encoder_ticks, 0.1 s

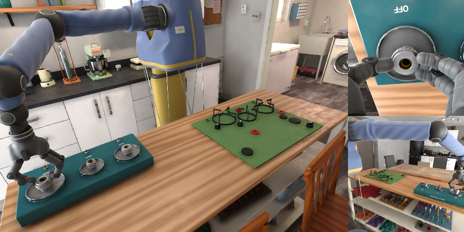R joints 103 78 -125 62 -71 10 -5, 587 -984 96, 0 -4 -100, 18 98 -4, 36, tips 0 -32 159, 15 26 160, -15 27 160. Torso joints 829. Base. Camera 1282 -838 584, -76 46 -47, 55 83 -7
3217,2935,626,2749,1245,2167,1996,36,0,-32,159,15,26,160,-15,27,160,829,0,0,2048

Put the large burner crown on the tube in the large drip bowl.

3209,2935,627,2750,1252,2168,1999,21,0,-25,156,15,20,158,-15,22,158,829,0,0,2048
